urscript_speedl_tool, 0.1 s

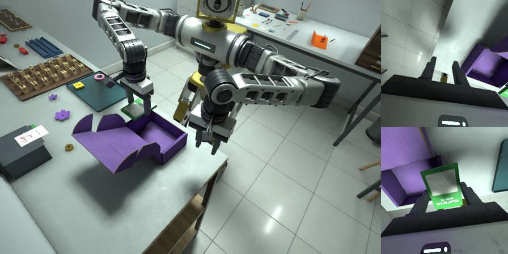R -138 506 569, 0 100 1, -78 0 62, 74. L 89 476 380, 0 100 -1, -88 0 48, 40. Base. Camera 618, 6 72 69, 100 -9 0

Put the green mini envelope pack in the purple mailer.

speedl(in_tool([0.009, -0.202, 0.008, 0.00, 0.00, 0.00]), a=5) # right
rq_move(89) # right
speedl(in_tool([0.000, 0.000, 0.000, 0.00, 0.00, 0.00]), a=5) # left
rq_move(163) # left
set_base([0.000, 0.000, 0.00])
